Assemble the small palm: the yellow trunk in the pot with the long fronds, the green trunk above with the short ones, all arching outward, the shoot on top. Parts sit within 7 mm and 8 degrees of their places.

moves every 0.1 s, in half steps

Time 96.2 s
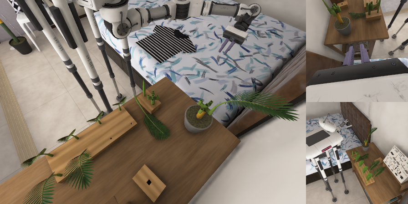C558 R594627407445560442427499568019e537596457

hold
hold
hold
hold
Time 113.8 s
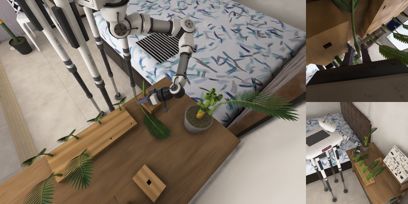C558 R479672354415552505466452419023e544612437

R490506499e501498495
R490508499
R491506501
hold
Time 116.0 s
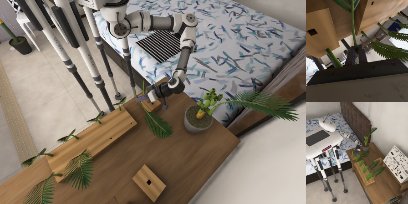C558 R479662351420559503462453420011e546605436

R528472461488500468500
R531470457487498461500
R535470457489496460500
R538470458491496459500
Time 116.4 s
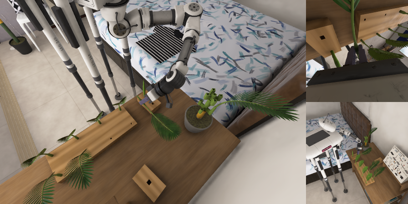C558 R485656343438578497452458423011e547591430

R540470461491496459500e494412469
R541470463492494458500
R543472466493492460500
R544472468493492460500
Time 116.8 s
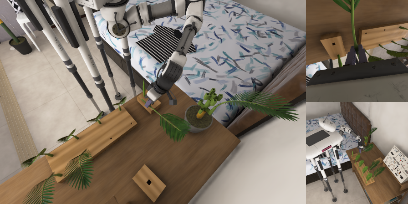C558 R494651335462592490444469423011e545573425

R546474471493492460500e486448483
R546474476493490460500e493478488
R547476478493488460500e499500491
R548474479495488459500e504508486
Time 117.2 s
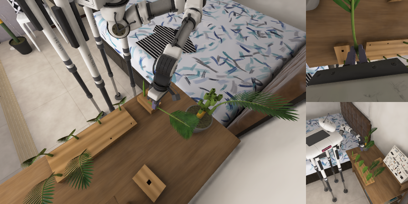C558 R503645330490598484443481420011e544567422

R547476482496488461500e503510482
R547476482494488462500e500500479
R548478484493486460500e499498478
R547476485493486460500e497490474
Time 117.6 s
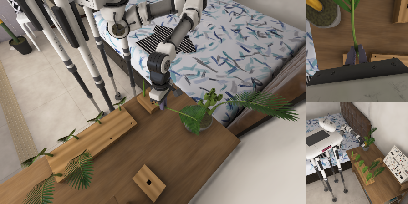C558 R513640326518596480447492416011e544568418

R545476486493486460500e495486471
R545476486493486460500e498496469
R545478486493486460500e502510467
R546478488494486462500e503516466
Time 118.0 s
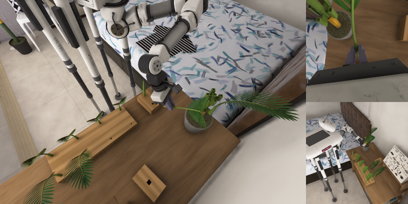C558 R522635323545586478454501411011e544567413

R544478489494486462500e498500464
R542478490493486460500
R541478491493488460500
R541480491492488461500
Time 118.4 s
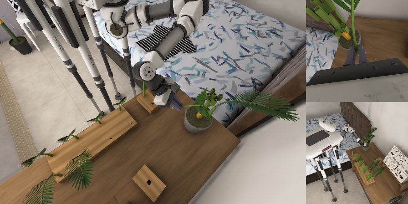C558 R530631321568570479464508407011e542565405

R540480493492486461500
R540482493492486461500e483482454
R537482493493488460500
R538482494493488460500
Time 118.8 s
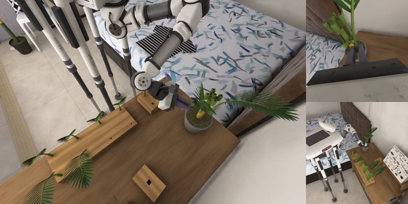C558 R538627320586548483475510404011e539562396

R536484495493488460500
R536486495493488460500
R535486496493488460500e484504452
R533488497493488460500e476494447
